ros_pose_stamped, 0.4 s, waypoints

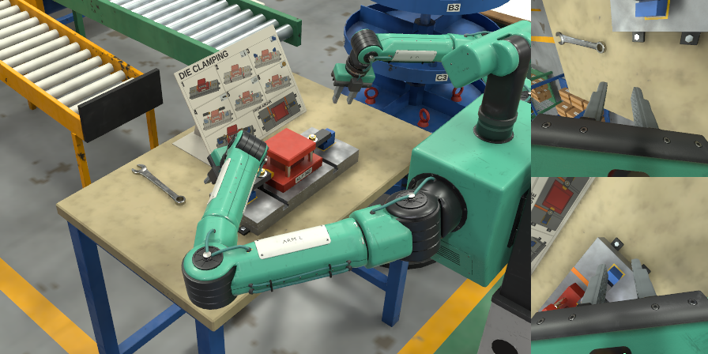R 615 -252 171, 34 -3 -94, -59 -79 -18, 34. L 614 278 155, 57 2 -82, -80 22 -56, 34. Base. Camera -400 1186 1245, 53 -58 -62, -74 -67 -1
right_pose: {position: {x: 0.6146, y: -0.2519, z: 0.1706}, orientation: {x: -0.930, y: 0.324, z: -0.166, w: 0.039}}
right_gripper: {position: 0.0340}
left_pose: {position: {x: 0.6144, y: 0.2777, z: 0.1547}, orientation: {x: -0.596, y: 0.745, z: -0.180, w: 0.241}}
left_gripper: {position: 0.0342}
base: {forward: 0.0000, left: 0.0000, turn_left: 0.000}

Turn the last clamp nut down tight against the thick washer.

right_pose: {position: {x: 0.6141, y: -0.3438, z: 0.1626}, orientation: {x: -0.947, y: 0.150, z: -0.284, w: 0.013}}
left_pose: {position: {x: 0.6142, y: 0.2773, z: 0.1551}, orientation: {x: -0.596, y: 0.744, z: -0.180, w: 0.241}}
